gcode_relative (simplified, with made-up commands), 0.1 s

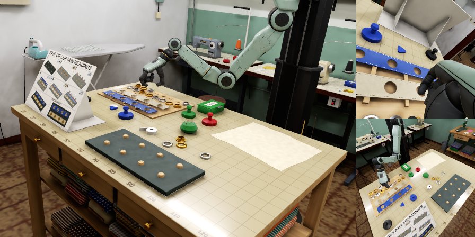R 623 -325 77, 0 1 -100, 98 -18 0, 30, tips 22 23 129, 22 90 130, 8 53 89, -13 49 79. Base. Camera 1356 1239 595, -47 -80 -37, -87 48 7

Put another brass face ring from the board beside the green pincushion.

G91 G1 X-3.2 Y-14.7 Z-8.6 A0.1 B0.1 C-0.7 S29.7
